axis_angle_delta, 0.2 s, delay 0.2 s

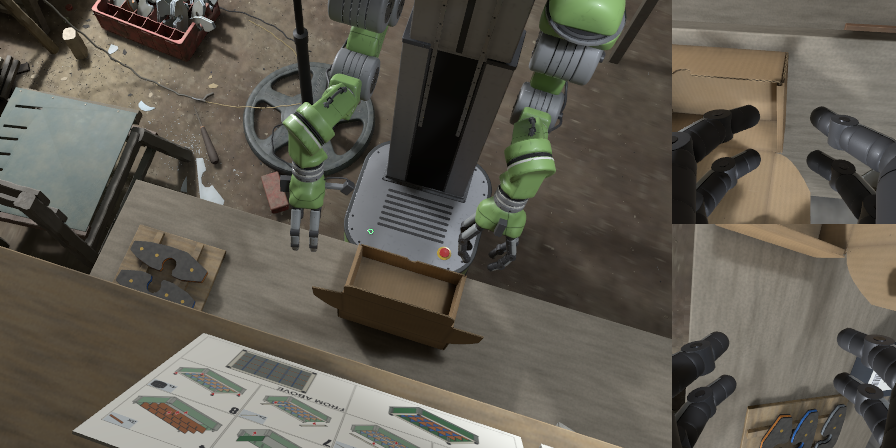R 485 -189 178, 41 7 -91, 88 24 41, 76, tips 18 -46 146, 18 46 147, -18 46 146, -18 -46 147. L 425 165 167, 42 -7 -90, 0 100 -8, 35, tips 18 26 146, 18 -25 146, -18 -25 146, -18 26 147. Base. Camera 928 41 1400, -36 -13 -92, -31 95 -2

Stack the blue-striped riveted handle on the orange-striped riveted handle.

right position: -0.4 0.0 0.2; rotation: -0.14 -0.99 -0.05 0.3; gripper: 7.6; thumb: 0.0 0.0 0.0; index: 0.0 0.0 0.0; middle: 0.0 0.0 0.0; ring: 0.0 0.0 0.0
left position: -0.4 0.1 0.1; rotation: -0.08 -1.00 -0.02 0.2; gripper: 3.5; thumb: 0.0 0.0 0.0; index: 0.0 0.0 0.0; middle: 0.0 0.0 0.0; ring: 0.0 0.0 0.0
base: 5.1 -3.2 -0.1
